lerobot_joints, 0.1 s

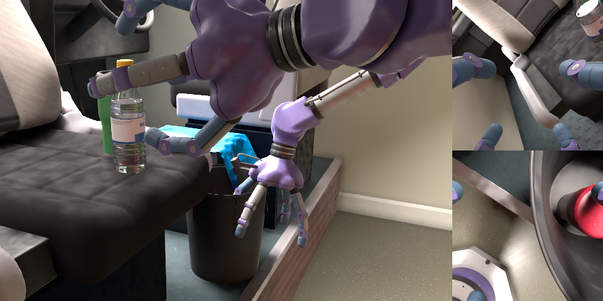R joints 19 -3 37 26 -55 119, 545 -164 189, 16 20 -97, -33 -91 -24, 195, tips 0 -110 179, 109 0 179, 0 110 179, -110 0 179. L joints -26 49 112 20 -8 118, 587 388 630, 93 -23 -29, -25 -97 -2, 109, tips 0 65 179, 65 0 179, 0 -64 179, -65 0 179. Camera 340 872 713, 27 -91 -30, -96 -29 1
{"right_j1.pos": 18.9, "right_j2.pos": -3.3, "right_j3.pos": 37.2, "right_j4.pos": 26.0, "right_j5.pos": -55.4, "right_j6.pos": 118.8, "right_grip.pos": 100, "right_thumb_x.pos": 0.0, "right_thumb_y.pos": -110.0, "right_thumb_z.pos": 179.1, "right_index_x.pos": 108.7, "right_index_y.pos": 0.2, "right_index_z.pos": 178.9, "right_middle_x.pos": 0.2, "right_middle_y.pos": 109.7, "right_middle_z.pos": 178.9, "right_ring_x.pos": -109.6, "right_ring_y.pos": -0.1, "right_ring_z.pos": 178.7, "left_j1.pos": -26.1, "left_j2.pos": 49.3, "left_j3.pos": 112.4, "left_j4.pos": 19.7, "left_j5.pos": -8.1, "left_j6.pos": 117.7, "left_grip.pos": 56, "left_thumb_x.pos": 0.0, "left_thumb_y.pos": 64.9, "left_thumb_z.pos": 179.0, "left_index_x.pos": 64.6, "left_index_y.pos": 0.1, "left_index_z.pos": 179.0, "left_middle_x.pos": -0.1, "left_middle_y.pos": -64.1, "left_middle_z.pos": 179.0, "left_ring_x.pos": -64.5, "left_ring_y.pos": 0.1, "left_ring_z.pos": 179.0}

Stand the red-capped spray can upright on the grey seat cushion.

{"right_j1.pos": 19.3, "right_j2.pos": -2.4, "right_j3.pos": 36.8, "right_j4.pos": 28.1, "right_j5.pos": -58.9, "right_j6.pos": 120.2, "right_grip.pos": 100, "right_thumb_x.pos": 0.0, "right_thumb_y.pos": -110.4, "right_thumb_z.pos": 178.3, "right_index_x.pos": 99.7, "right_index_y.pos": 4.7, "right_index_z.pos": 181.7, "right_middle_x.pos": 0.2, "right_middle_y.pos": 110.1, "right_middle_z.pos": 178.8, "right_ring_x.pos": -110.0, "right_ring_y.pos": -0.1, "right_ring_z.pos": 178.4, "left_j1.pos": -26.1, "left_j2.pos": 49.2, "left_j3.pos": 112.4, "left_j4.pos": 19.9, "left_j5.pos": -8.2, "left_j6.pos": 117.5, "left_grip.pos": 56, "left_thumb_x.pos": 0.0, "left_thumb_y.pos": 65.4, "left_thumb_z.pos": 179.2, "left_index_x.pos": 64.5, "left_index_y.pos": 0.1, "left_index_z.pos": 179.2, "left_middle_x.pos": -0.1, "left_middle_y.pos": -64.5, "left_middle_z.pos": 179.0, "left_ring_x.pos": -64.7, "left_ring_y.pos": -0.6, "left_ring_z.pos": 178.9}
